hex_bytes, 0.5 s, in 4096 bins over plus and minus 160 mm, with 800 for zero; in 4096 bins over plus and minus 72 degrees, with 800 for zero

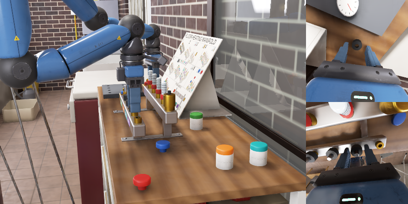R -62 270 1007, 0 100 0, 20 0 -98, 44. L -4 320 1669, 0 100 0, -35 0 94, 52. Base. Camera 1261, -1 25 97, 100 2 0

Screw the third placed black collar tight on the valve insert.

7FD7FC7FB7FF7FF798FFF80080080080080080072E800800800
